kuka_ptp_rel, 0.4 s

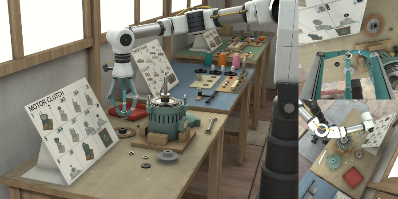R joints 77 23 -85 68 -101 85 -2, 609 -53 159, -1 0 -100, -69 -72 1, 19, tips 0 -15 199, 13 8 199, -14 8 199. Torso joints 407. Base. Camera 59 1417 696, 28 -91 -29, -96 -29 1

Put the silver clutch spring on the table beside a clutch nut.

PTP_REL {A1 -5.90, A2 -3.75, A3 -1.58, A4 -8.55, A5 -2.55, A6 -6.80, A7 -2.57}
GRIP(3.5)
